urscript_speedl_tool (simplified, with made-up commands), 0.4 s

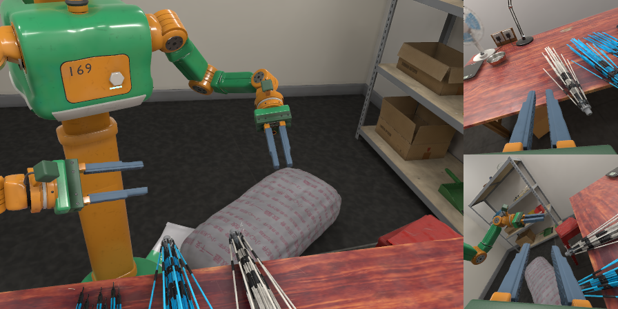R -148 408 530, 86 18 48, 25 67 -70, 36. L 133 455 668, 15 44 -89, -98 18 -7, 16. Camera 636, 3 55 83, 100 -5 0

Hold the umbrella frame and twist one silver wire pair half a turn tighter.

right: speedl(in_tool([-0.071, 0.055, 0.118, -0.36, 0.05, 0.45]), a=5)
right: rq_move(141)
left: speedl(in_tool([-0.017, 0.046, 0.118, -0.53, -0.31, 0.33]), a=5)
left: rq_move(202)
